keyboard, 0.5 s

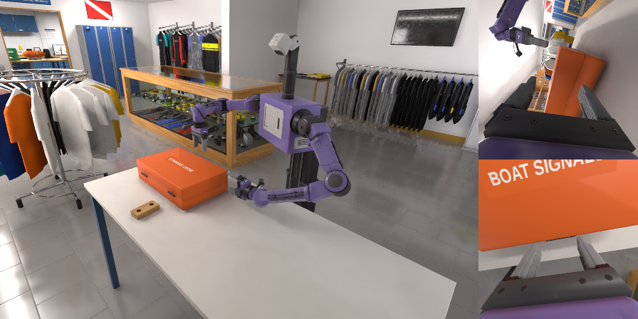R -214 580 1451, 0 100 0, -70 0 71, 71. L -30 661 1190, -70 0 71, 4 100 5, 84. Base. Camera 776, 1 41 91, 100 -2 0

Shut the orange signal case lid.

R> d15 r40 w16 z23
